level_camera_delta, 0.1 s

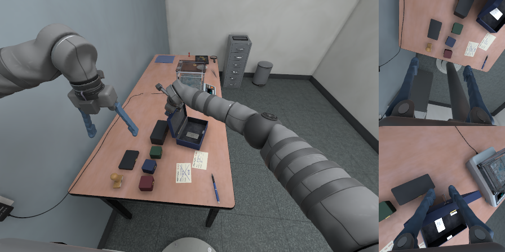R -106 523 631, -25 81 54, 47 -38 80, 38. L -249 362 324, 0 100 0, 100 0 5, 124. Camera 688, 0 72 70, 100 0 0

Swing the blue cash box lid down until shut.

R539490488492498493500
